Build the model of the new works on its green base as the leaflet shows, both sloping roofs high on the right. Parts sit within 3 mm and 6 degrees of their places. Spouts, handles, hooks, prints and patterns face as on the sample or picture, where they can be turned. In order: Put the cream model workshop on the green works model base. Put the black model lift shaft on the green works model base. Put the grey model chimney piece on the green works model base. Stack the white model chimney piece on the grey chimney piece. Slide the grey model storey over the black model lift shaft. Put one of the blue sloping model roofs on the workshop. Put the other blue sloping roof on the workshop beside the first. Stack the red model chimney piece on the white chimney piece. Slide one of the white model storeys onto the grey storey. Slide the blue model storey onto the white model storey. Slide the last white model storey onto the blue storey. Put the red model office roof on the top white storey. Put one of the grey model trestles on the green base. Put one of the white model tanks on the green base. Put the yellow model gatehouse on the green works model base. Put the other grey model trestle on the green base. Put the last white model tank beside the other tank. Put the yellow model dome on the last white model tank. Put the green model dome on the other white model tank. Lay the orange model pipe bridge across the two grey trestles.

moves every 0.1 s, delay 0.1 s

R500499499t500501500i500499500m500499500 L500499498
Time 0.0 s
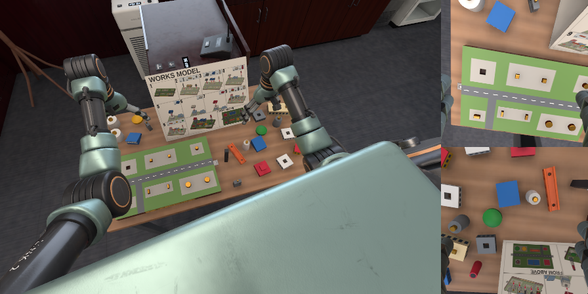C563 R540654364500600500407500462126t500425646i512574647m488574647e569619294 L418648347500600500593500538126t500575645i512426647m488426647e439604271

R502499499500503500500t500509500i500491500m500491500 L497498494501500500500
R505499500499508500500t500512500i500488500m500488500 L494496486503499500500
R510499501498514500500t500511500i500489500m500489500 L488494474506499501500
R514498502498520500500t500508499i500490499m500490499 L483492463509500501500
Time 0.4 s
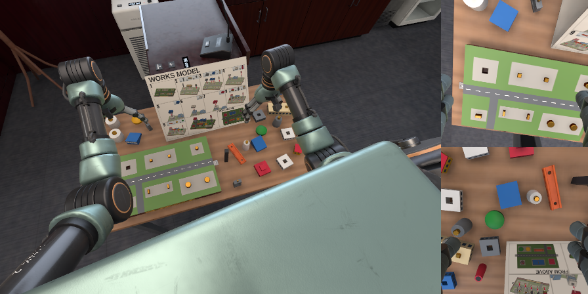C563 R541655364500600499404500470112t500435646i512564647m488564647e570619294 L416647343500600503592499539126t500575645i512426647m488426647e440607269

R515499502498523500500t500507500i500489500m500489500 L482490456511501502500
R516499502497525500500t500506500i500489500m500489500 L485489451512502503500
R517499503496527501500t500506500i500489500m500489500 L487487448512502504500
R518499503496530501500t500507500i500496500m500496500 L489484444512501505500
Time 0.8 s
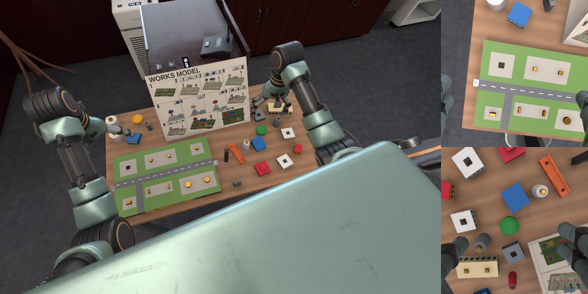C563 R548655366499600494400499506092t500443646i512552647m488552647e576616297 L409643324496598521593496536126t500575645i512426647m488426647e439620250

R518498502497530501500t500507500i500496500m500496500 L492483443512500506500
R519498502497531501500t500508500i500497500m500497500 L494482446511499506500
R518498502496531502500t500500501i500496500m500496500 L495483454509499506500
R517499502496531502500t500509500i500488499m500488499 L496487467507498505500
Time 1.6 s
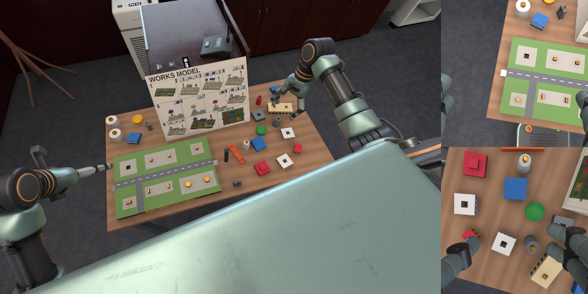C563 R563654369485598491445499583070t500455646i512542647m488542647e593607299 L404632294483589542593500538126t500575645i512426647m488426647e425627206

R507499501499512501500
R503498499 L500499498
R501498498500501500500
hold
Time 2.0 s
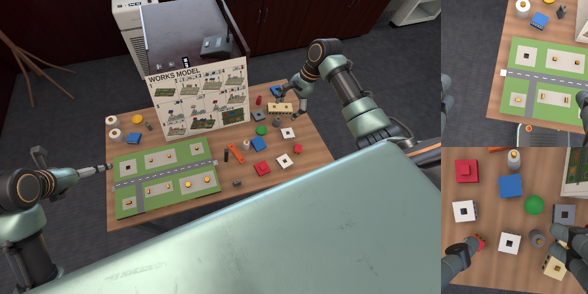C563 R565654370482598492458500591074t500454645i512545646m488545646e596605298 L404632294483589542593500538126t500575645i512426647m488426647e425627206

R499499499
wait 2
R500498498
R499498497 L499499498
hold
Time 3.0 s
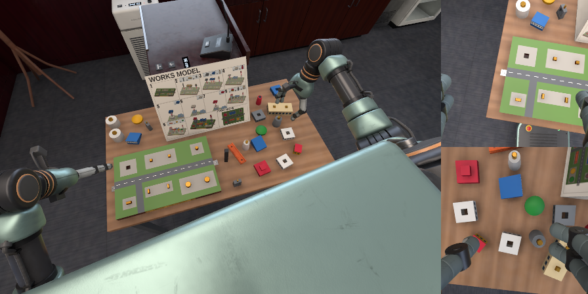C563 R565654370482598492458500591074t500454645i512545646m488545646e597604298 L404632294483589542593500538126t500575645i512426647m488426647e425627206

B512488504
B524477508
B533469511
B539464512
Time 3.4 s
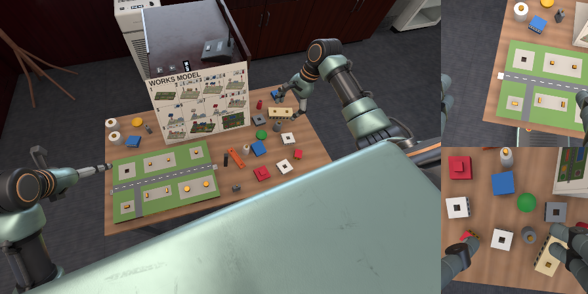C563 R566653371482598493458499591074t500454645i512545646m488545646e598605301 L405632295483589543593499538126t500575645i512426647m488426647e426627209

B540463513
B535467512
B525477509
B514487505
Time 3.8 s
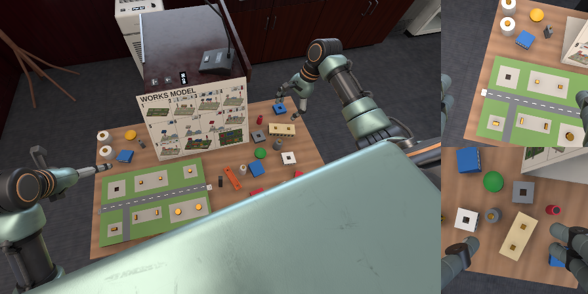C564 R565655368482598491458501591074t500454645i512545646m488545646e595604293 L404632293483589541593500538126t500575645i512426647m488426647e423627201

hold
hold
hold
hold
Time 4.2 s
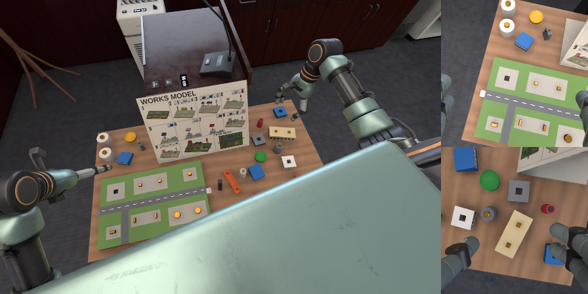C563 R565654369482598492458500591074t500454645i512545646m488545646e598604298 L405632293483589542593500538126t500575645i512426647m488426647e424626205

hold
hold
hold
hold
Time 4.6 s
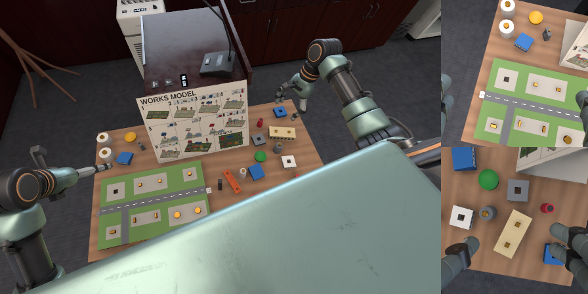C563 R565655369482598491458500591074t500454645i512545646m488545646e596605297 L404632294483589542593500538126t500575645i512426647m488426647e425627205

hold
hold
R501507500500503500500t500502500i500499500m500499500
R504516501499506500500t500507500i500495500m500495500
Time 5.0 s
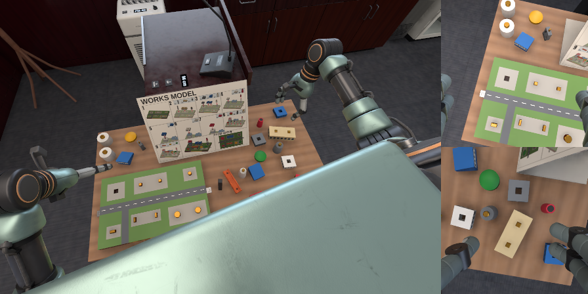C563 R565654370482598492458500591074t500454645i512545646m488545646e597604298 L404632294483589542593500538126t500575645i512426647m488426647e425627206

R507526500499511501500t500503500i500498500m500498500
R511535500500516502500t500508500i500494500m500494500
R514544500500520502500t500499500i500500501m500500501
R516548501500522502500i500501500m500501500
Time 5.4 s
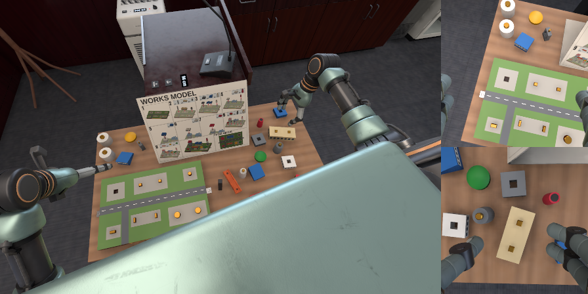C563 R569668370479598494477500597064t500460645i512541646m488541646e596606295 L404632294483589542593500538126t500575645i512426647m488426647e425627205

R513545501500520502500i500502500m500502500
R510538500501516502500
R505527500501510502500
R502518499501506501500
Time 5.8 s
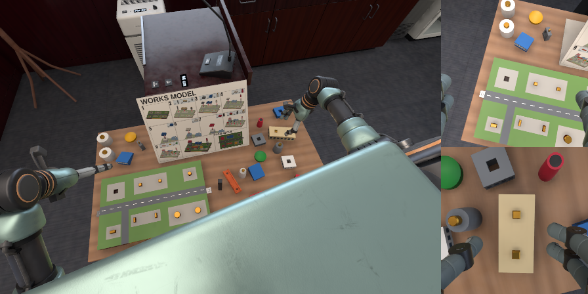C563 R574687371474597500504501600068t500457645i512542647m488542647e593610294 L404632294483589542593500538126t500575645i512426647m488426647e425627206

R500507499
hold
hold
hold
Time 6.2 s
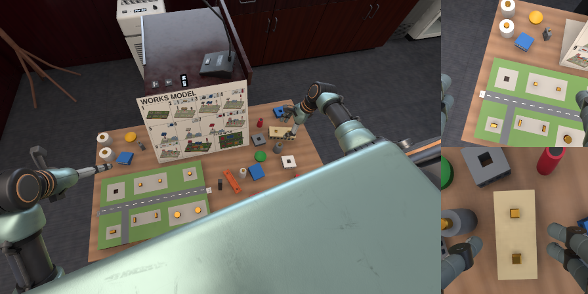C563 R574690371474596502507500600068t500457645i512542647m488542647e592611294 L404632294483589542593500538126t500575645i512426647m488426647e425627206

hold
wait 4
R500506500500501500500
R499513501t500504500i500496500m500496500
R499520501t500511500i500488500m500488500
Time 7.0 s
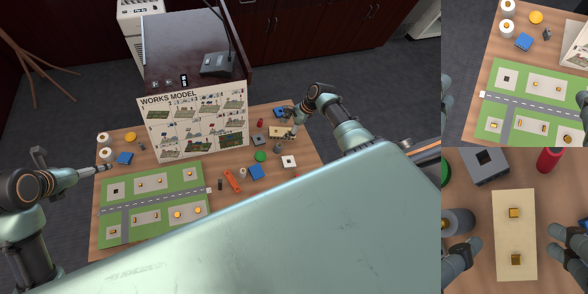C563 R574692371474596502508500600068t500457645i512542647m488542647e591611294 L404632294483589542593500538126t500575645i512426647m488426647e425627206

R500524500t500507500i500495500m500495500
R500520499t500502500
R499513499t500501500i500499500m500499500
R500506499t500511498i500491499m500491499
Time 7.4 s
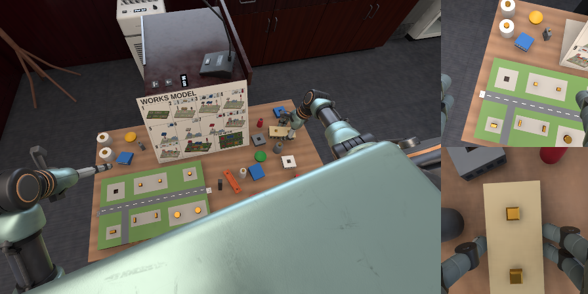C563 R574702372474596502508500600055t500464645i512536647m488536647e585612298 L404632294483589542593500538126t500575645i512426647m488426647e425627206

R500501498t500521495i500483497m500483497
Rt500501500i500499500m500499500
Rt500509499i500493499m500493499
Rt500517496i500487497m500486497
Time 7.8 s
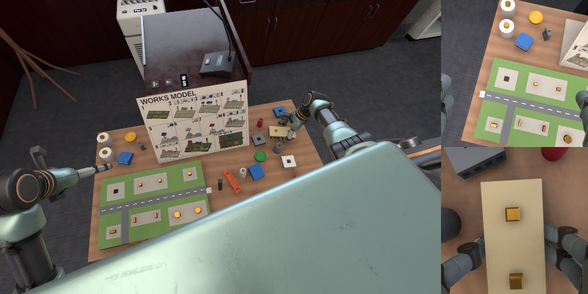C563 R574703372474597502508500600049t500467645i512533646m488533647e584612299 L404632294483589542593500538126t500575645i512426647m488426647e425627206

Rt500520495i500485497m500485497
R500498499t500518495m500485497
R499492499t500516496i500486497m500486497
R498485499500499499500i500487498m500487498
R492477497500497500500t500515497i500488498m500488498
R483469494500496500500t500514497
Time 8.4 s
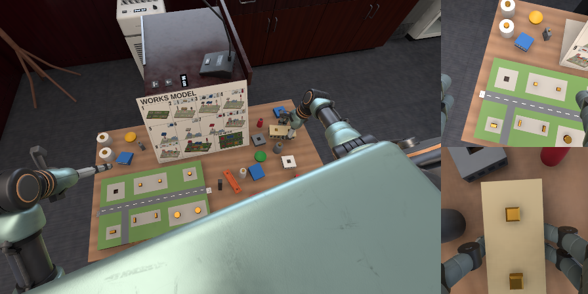C563 R573699371475597502507500600049t500467645i512533647m488533647e585612297 L404632294483589542593500538126t500575645i512426647m488426647e425627205

R472463488499496500500
R462462481499496501500i500489498m500489498
R454469475499497501500t500513497
R448479470499498501500
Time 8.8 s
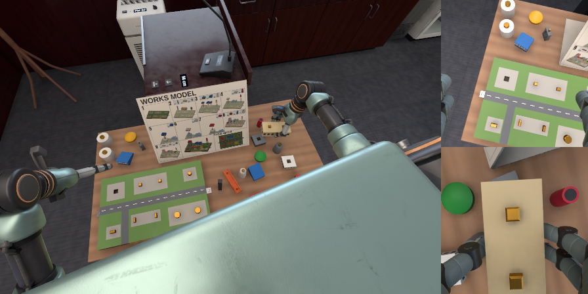C563 R560684365474597499501501600049t500467645i512533647m488533647e590613290 L404632294483589542593500538126t500575645i512426647m488426647e425627206

R446491469
R444497469
R446499475501500500500
R453498482
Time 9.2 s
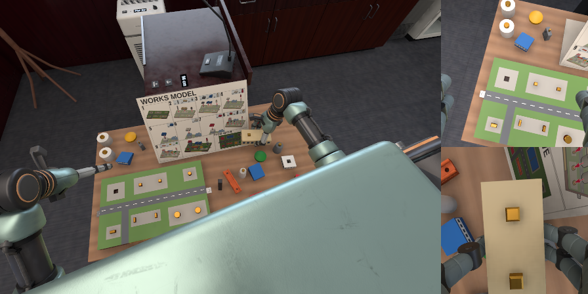C563 R536681353474597499500501600049t500467645i512533647m488533647e582621280 L404632294483589542593500538126t500575645i512426647m488426647e425627206

R465496487
R478495492500499500500
R489496496
hold
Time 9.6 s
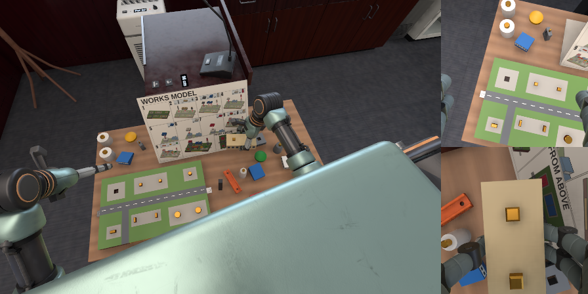C563 R523680348474597499499501600049t500467645i512533647m488533647e569627275 L405632294483589542593500538126t500575645i512426647m488426647e426627206

hold
hold
hold
R500499499501500500500
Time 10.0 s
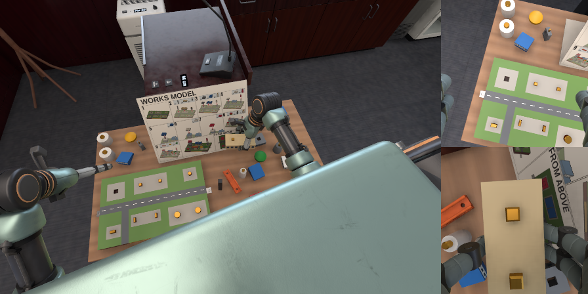C563 R522680348474597499499501600049t500467645i512533647m488533647e567627275 L404632294483589542593500538126t500575645i512426647m488426647e425627206

B499503501
B496511504
B492523509
B487534514
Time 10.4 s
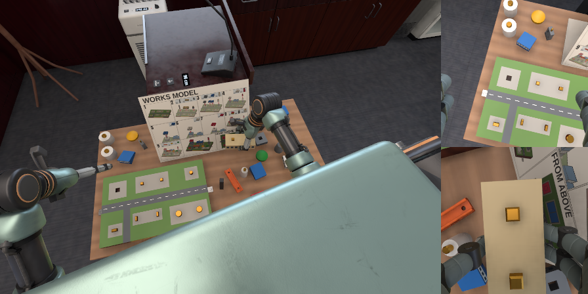C563 R521680347474597499499500600049t500467645i512533647m488533647e567627274 L404632293482589542593501538126t500575645i512426647m488426647e424627205

B483544517
B480551520
B478555522
B478557523
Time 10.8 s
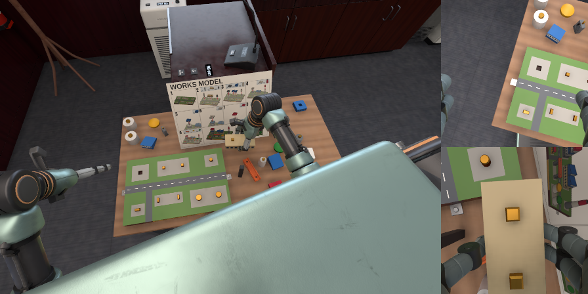C563 R522679348474597500499500600049t500467645i512533647m488533647e570627276 L404632293483589542593500538126t500575645i512426647m488426647e427627208

B478558524
B479553522
B480549520
B484540516
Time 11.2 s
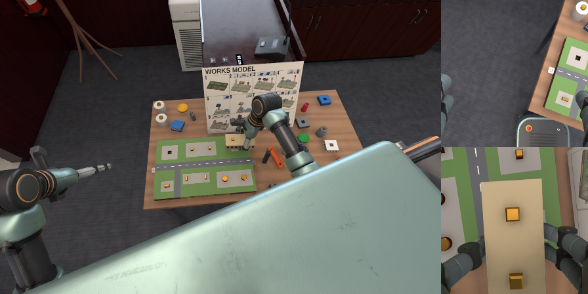C563 R522680348474597500499500600049t500467645i512533647m488533647e568627275 L405632294483589542593500538126t500575645i512426647m488426647e426627206

B489530513
B493520509
B497509504
hold
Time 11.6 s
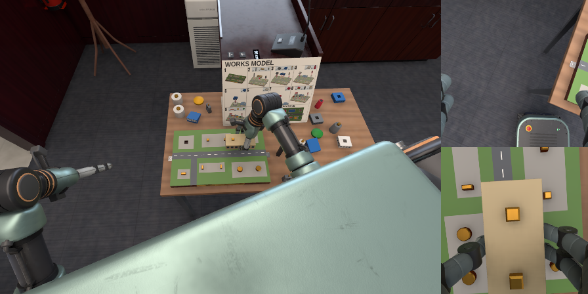C563 R523679349475597500499500600049t500467645i512533647m488533647e569627276 L405632294483589542593499538126t500575645i512426647m488426647e427627208

hold
hold
hold
hold
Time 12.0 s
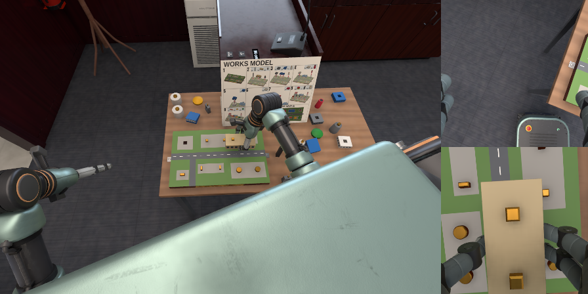C563 R522680348474597500499500600049t500467645i512533647m488533647e566627274 L404632293483589542593500538126t500575645i512426647m488426647e424627205

hold
hold
hold
R495502504
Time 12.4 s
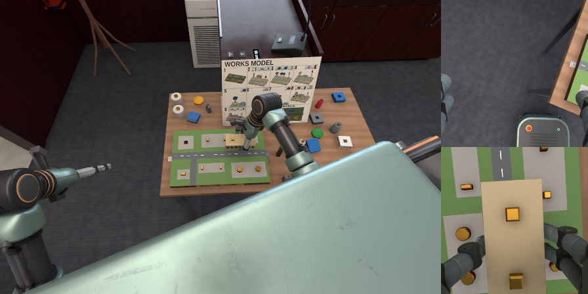C563 R522680348474597500499500600049t500467645i512533647m488533647e568627275 L405632294483589542593500538126t500575645i512426647m488426647e425627206

R486506508500499500500
R474510514
R464514520500499501500
R459516522500499501500
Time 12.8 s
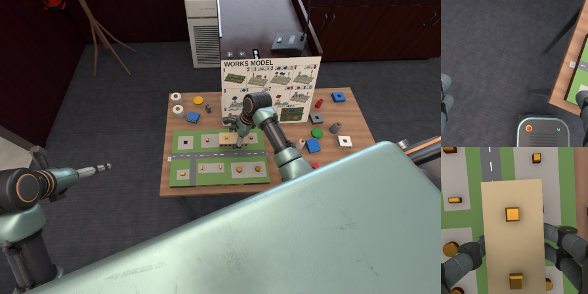C563 R513684353474597499498500600049t500467645i512533647m488533647e559627278 L404632294483589542593500538126t500575645i512426647m488426647e425627206

R459517519
R469515513501499500500
R482511507
R493505503
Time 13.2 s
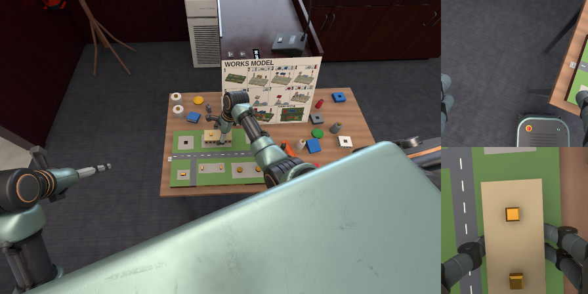C563 R499691360474596499496501600049t500467645i512533647m488533647e544623287 L405632293483589542593500538126t500575645i512426647m488426647e426627205

hold
R501498499
hold
hold
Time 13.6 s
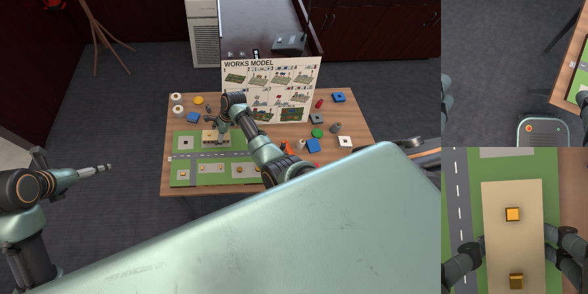C563 R497692361474596499497500600049t500467645i512533647m488533647e542622289 L405632293483589542593500538126t500575645i512426647m488426647e425627206

R500502499
R500506499
R501509499
R501509500
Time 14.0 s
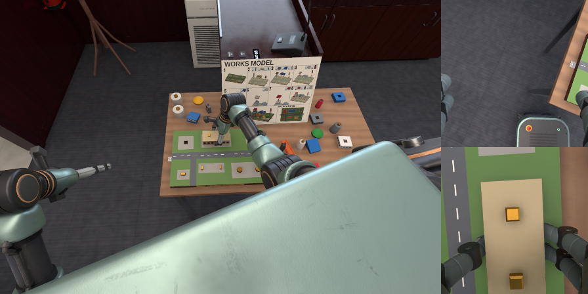C563 R497694361474596499497500600049t500467645i512533647m488533647e542622289 L405632294483589542593500538126t500575645i512426647m488426647e425627206

R501505499
hold
hold
hold
Rt500510498i500492499m500492499
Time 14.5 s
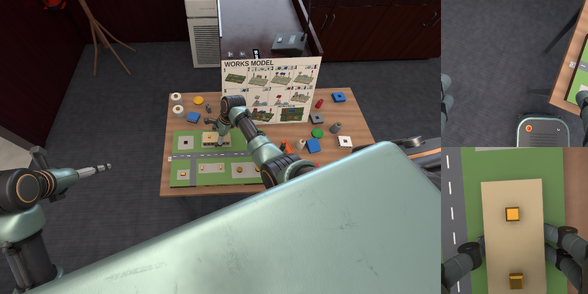C563 R497697361474596499497500600049t500467645i512533647m488533647e542622290 L405632294483589542593500538126t500575645i512426647m488426647e425627205

R500498499t500503500i500497500m500497500
Rt500499500i500501500m500501500
Rt500498500i500502500m500502500
Rt500497500i500503500m500503500
Rt500496500i500504500m500504500
Rt500493500i500506500m500506500
hold
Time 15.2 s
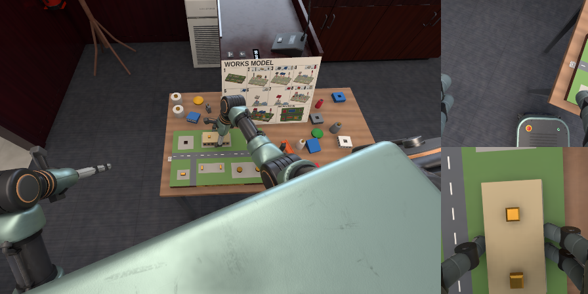C563 R497696361473596499497500600057t500463646i512537647m488537647e542622290 L405632294483589542593500538126t500575645i512426647m488426647e425627206

R501499500
R501497500
R501490499
R501482498
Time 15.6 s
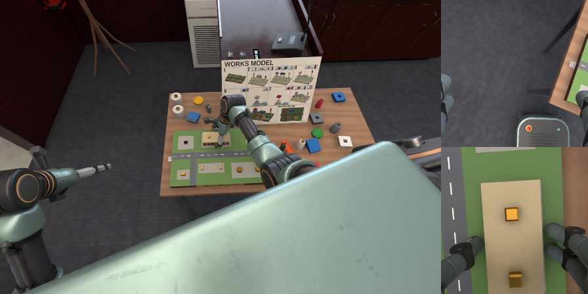C563 R497696361473596499497500600066t500458646i512541647m488541647e542622290 L405632294483589542593500538126t500575645i512426647m488426647e425627206

R502475498500500504500
R506472498500501509500
R521475496499502515500
R537478495499503519500
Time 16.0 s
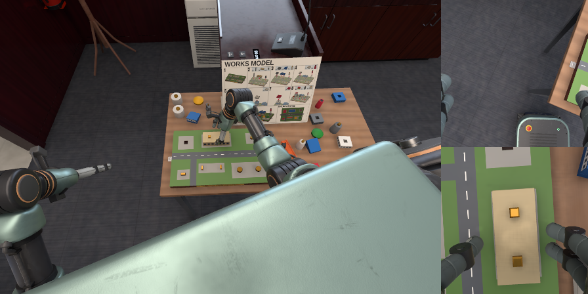C563 R499685361465593500498499600066t500458646i512541647m488541647e546624287 L405632294483589542593500538126t500575645i512426647m488426647e426627206

R550481494499503518500
R557483494499503516500t500504500i500496500m500496500
R558486493499503513500t500512500i500488500m500488500
R559487492499503511500t500512500
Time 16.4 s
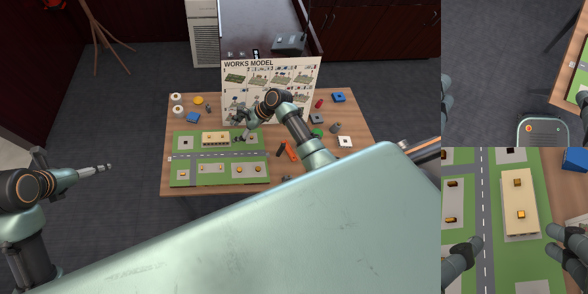C563 R517678359445583501502501600065t500458646i512541647m488541647e574623283 L404632294483589542593500538126t500575645i512426647m488426647e425627206

R559489489500503510500t500512500i500488500m500488500
R558491487501504510500t500503499i500498499m500498499
R557493485501505510500t500511497i500491498m500491498
R556495482501505510500t500503500i500498500m500497500
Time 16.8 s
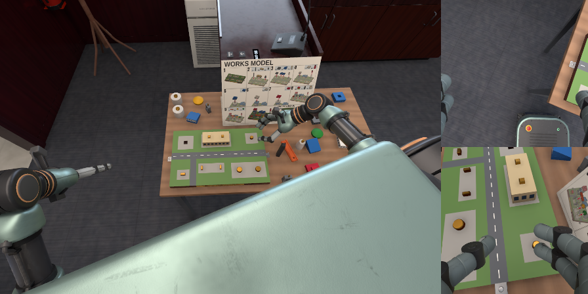C563 R542673354433574504507501600040t500471646i512528647m488528647e603610278 L404632294483589542593500538126t500575645i512426647m488426647e425627206

R549499481501506511500t500510498i500492499m500492499
R541501482502507511500t500500502i500499501m500499501
R528503486502507509500t500504499i500496499m500496499
R514503491502506507500t500511497i500490498m500490498
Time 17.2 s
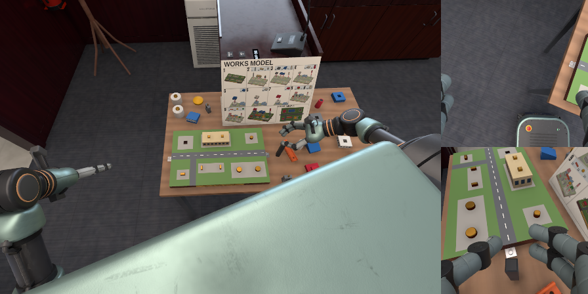C563 R566673347422562513517500599028t500478645i512523646m488523646e618595273 L404632294483589542593500538126t500575645i512426647m488426647e425627206

R505502495t500498500i500500501m500500501
R501500497t500495502i500502501m500502501
hold
hold
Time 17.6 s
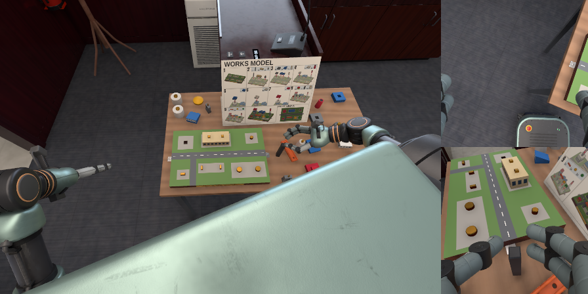C563 R569674345420558517521500598026t500478645i512521646m488521646e620594270 L404632294483589542593500538126t500575645i512426647m488426647e425627206

Rt500499500
hold
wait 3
R499507499500499500500
R498516499500498501500t500504500i500496500m500496500
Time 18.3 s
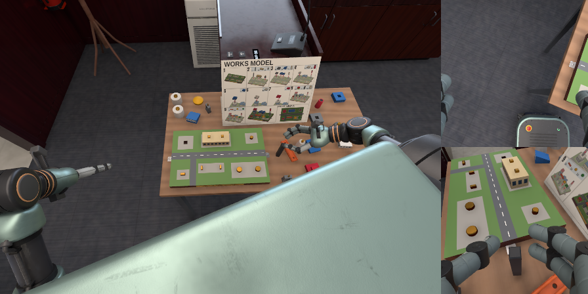C563 R568674345420558517521500598030t500476645i512523647m488522647e620594270 L404632294483589542593500538126t500575645i512426647m488426647e425627206

R499524499t500511500i500489500m500489500
R499527499t500506498i500495499m500495499
R499523499t500502500i500498500m500498500
R499517498t500501500i500499500m500499500
